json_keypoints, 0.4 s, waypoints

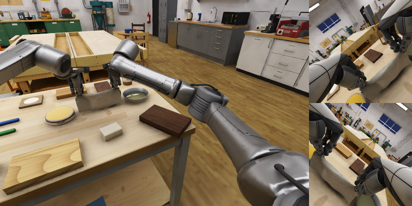R 850 -193 117, 17 2 -99, 98 12 17, 0, tips 17 39 135, 25 53 135, 7 52 136, -11 51 131. L 856 -34 117, 17 -3 -99, -97 19 -17, 0, tips 17 -44 136, 26 -56 136, 7 -56 136, -11 -51 131. Camera 138 -43 448, 75 -39 -53, -46 -89 0
{"right": {"points": [829.8, -195.5, 235.7, 839.9, -194.5, 115.7, 859.5, -192.1, 119.0], "thumb": [16.6, 39.3, 135.1], "index": [24.5, 52.8, 135.2], "middle": [7.4, 52.2, 136.1], "ring": [-11.1, 51.2, 131.4]}, "left": {"points": [835.4, -29.5, 234.9, 845.9, -31.6, 114.9, 865.3, -35.4, 118.4], "thumb": [17.4, -44.2, 135.6], "index": [25.5, -56.3, 136.2], "middle": [6.5, -55.6, 136.4], "ring": [-11.0, -51.0, 131.1]}}

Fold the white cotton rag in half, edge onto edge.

{"right": {"points": [774.4, -195.9, 200.6, 791.0, -193.2, 81.3, 810.4, -190.7, 85.8], "thumb": [18.5, 57.7, 129.4], "index": [22.4, 44.0, 132.3], "middle": [6.5, 46.4, 133.2], "ring": [-11.1, 51.1, 131.4]}, "left": {"points": [778.5, -26.3, 200.7, 795.0, -30.0, 81.5, 814.6, -33.9, 86.1], "thumb": [19.4, -62.1, 129.3], "index": [23.0, -45.0, 132.2], "middle": [6.0, -49.3, 133.2], "ring": [-11.1, -51.6, 131.1]}}
